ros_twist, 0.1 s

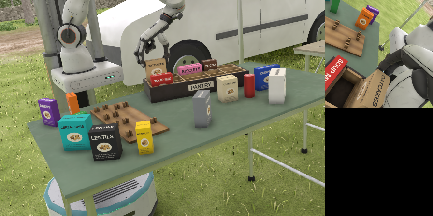R 304 304 155, -1 -1 -100, -30 -95 1, 90, tips 21 11 177, 33 123 178, 9 123 178, -14 60 80, -31 60 73. Base. Camera 1697 -414 491, -83 43 -34, 50 86 -12

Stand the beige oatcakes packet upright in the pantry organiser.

twist: {linear: {x: -0.002, y: -0.002, z: -0.012}, angular: {x: 0.00, y: 0.00, z: 0.00}}
gripper: {position: 0.075}
thumb: {thumb_x: 0.000, thumb_y: 0.000, thumb_z: 0.000}
index: {index_x: 0.000, index_y: 0.000, index_z: 0.000}
middle: {middle_x: 0.000, middle_y: 0.000, middle_z: 0.000}
ring: {ring_x: 0.000, ring_y: 0.000, ring_z: 0.000}
little: {little_x: 0.000, little_y: 0.000, little_z: 0.000}
cmd_vel: {linear: {x: 0.000, y: 0.000}, angular: {z: 0.00}}
